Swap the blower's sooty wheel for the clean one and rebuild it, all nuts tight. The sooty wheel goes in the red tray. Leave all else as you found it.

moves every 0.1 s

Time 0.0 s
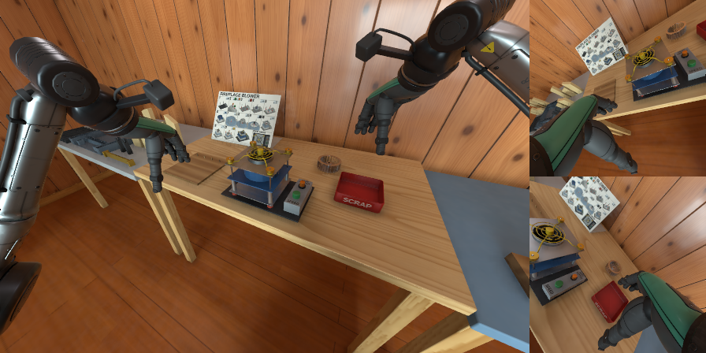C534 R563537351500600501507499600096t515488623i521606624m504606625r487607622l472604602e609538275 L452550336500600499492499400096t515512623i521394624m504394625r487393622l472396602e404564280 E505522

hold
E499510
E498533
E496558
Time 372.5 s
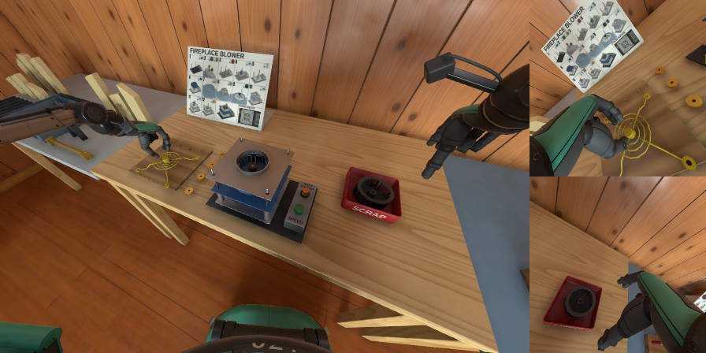C549 R591562323500600500561500579096t515488623i523606624m506606626r490540566l478539560e632528240 L412601372500600500462500407029t515475624i523431626m506431625r490460566l478461560e385532271 E504541

hold
hold
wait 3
R499500500
hold
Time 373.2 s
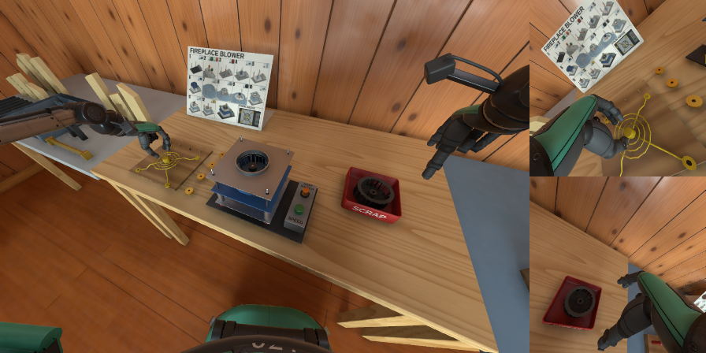C549 R591562323500600500561500579096t515488623i523606624m506606626r490540566l478539560e632528240 L412601372500600500462500407029t515475624i523431626m506431625r490460566l478461560e385532271 E504541

R500500500
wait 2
L501505499
L501511498501500501500
L501514499
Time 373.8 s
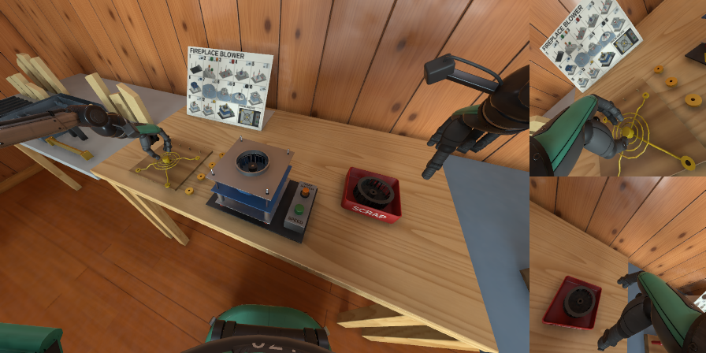C549 R591562323500600500561500579096t515488623i523606624m506606626r490540566l478539560e632528240 L412603371500600500462500408029t515475624i523431626m506431625r490460566l478461560e385532271 E504541

L500513500
L500510500
L500507500
hold
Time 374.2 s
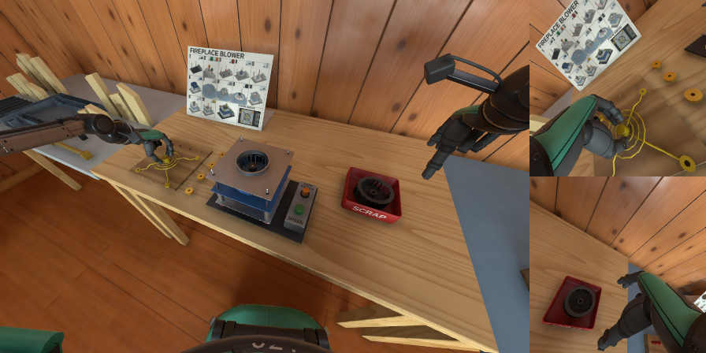C549 R591562323500600500561500579096t515488623i523606624m506606626r490540566l478539560e632528240 L412608371500600500462500407029t515475624i523431626m506431625r490460566l478461560e386533271 E504541

hold
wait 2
Lt500497500i500504500m500503500
Lt500495500i500506500m500505500
Li500506500m500505500
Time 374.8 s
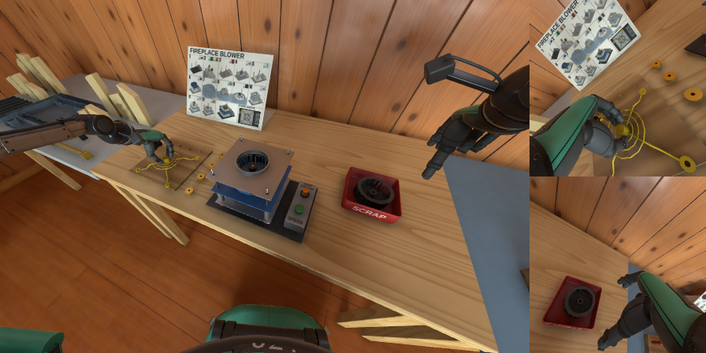C549 R591562323500600500561500579096t515488623i523606624m506606626r490540566l478539560e632528240 L413608371500600500462500407023t515472624i524435626m506434625r490460566l478461560e386534272 E504541

Lt500496500i500506500m500505500
Lt500496500i500506500m500505500
Li500506500m500505500
Lt500499499i500502499m500501499
